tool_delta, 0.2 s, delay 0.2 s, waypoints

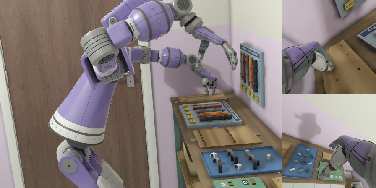R 224 267 1351, 0 100 0, 97 0 -26, 96, tips 15 -12 123, 21 106 124, 4 106 125, -13 107 122. L 347 610 2302, 0 100 0, -100 0 -3, 2, tips 15 -35 125, 16 -60 126, 6 -43 74, -10 -40 66. Base. Camera 626, -2 25 97, 100 8 0

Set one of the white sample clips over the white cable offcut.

R500500501t500500500 L500500485500500500498t501491497i501506497m500500496r500500496 B500500500
